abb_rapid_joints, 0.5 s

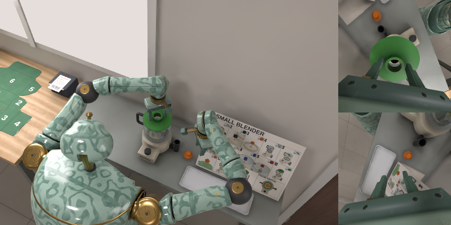R joints 136 59 -110 109 -108 114 -119, 464 -298 195, 0 0 -100, 77 63 0, 44. L joints 126 -4 -99 62 154 -112 146, 522 -58 223, 0 -1 -100, -71 71 -1, 61. Torso joints 252. Base. Camera -243 -409 1318, 58 22 -78, 42 -91 5
T_ROB_R: MoveAbsJ [136.0,58.6,-110.4,109.2,-108.2,114.0,-118.9], vmax, fine, tool0;
T_ROB_R: g_MoveTo 43.6;
T_ROB_L: MoveAbsJ [126.3,-3.8,-99.2,62.2,153.7,-112.2,146.2], vmax, fine, tool0;
T_ROB_L: g_MoveTo 60.8;
Set_torso [252.1];
Set_base [0.0,0.0,0.0];

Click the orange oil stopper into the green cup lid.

T_ROB_R: MoveAbsJ [124.0,52.9,-109.2,107.3,-109.5,102.4,-109.7], vmax, fine, tool0;
T_ROB_L: MoveAbsJ [129.0,3.4,-99.2,65.6,156.9,-116.1,145.6], vmax, fine, tool0;
T_ROB_L: g_MoveTo 52.8;
